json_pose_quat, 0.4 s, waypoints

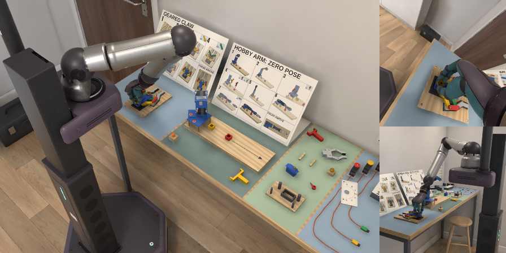R 353 117 52, -1 0 -100, 7 100 0, 15, tips 14 32 124, 23 61 125, 6 61 124, -10 42 56, -22 42 51. Base. Camera -447 -994 1248, 50 49 -72, 67 -74 -3
{"arm": {"position": [0.353, 0.117, 0.052], "rotation": [0.003, -0.036, -0.999, 0.002], "gripper": 0.015, "thumb": [0.014, 0.032, 0.124], "index": [0.023, 0.061, 0.125], "middle": [0.006, 0.061, 0.124], "ring": [-0.010, 0.042, 0.056], "little": [-0.022, 0.042, 0.051]}, "base": [0.000, 0.000, 0.000]}

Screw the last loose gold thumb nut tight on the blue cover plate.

{"arm": {"position": [0.354, 0.119, 0.052], "rotation": [0.001, -0.342, -0.940, -0.003], "gripper": 0.000, "thumb": [0.017, 0.042, 0.121], "index": [0.023, 0.058, 0.124], "middle": [0.006, 0.057, 0.123], "ring": [-0.011, 0.042, 0.056]}}
